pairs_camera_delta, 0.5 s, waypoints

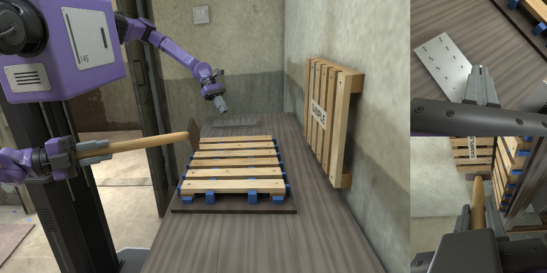R -248 33 649, 95 -18 25, 13 97 22, 25. L 80 -116 1120, 46 85 -25, -81 29 -51, 1. Base. Camera 1193, -10 -93 -36

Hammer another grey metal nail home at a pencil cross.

R: position x=+1 y=-2 z=+0 rotation rx=+0.4 ry=+0.4 rz=-1.2 grip=-25 | L: position x=-43 y=+50 z=-123 rotation rx=+1.3 ry=+6.1 rz=+2.9 grip=+2 | base forward=+0 left=+0 turn_left=+0.0
